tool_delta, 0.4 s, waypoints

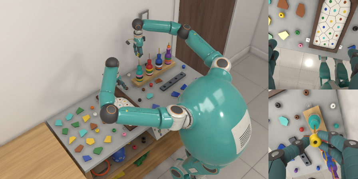R -19 1173 1474, 0 100 0, -35 0 94, 12, tips 0 -13 145, 12 15 146, -12 16 146. L -156 1182 1121, 0 100 0, 65 0 76, 126, tips 0 75 145, 12 -74 147, -12 -74 147. Base. Camera 1434, -3 71 70, 100 4 0

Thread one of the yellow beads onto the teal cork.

R500500525500500500488t500510496i500491497m500491497 L500500500500500500500 B500500500
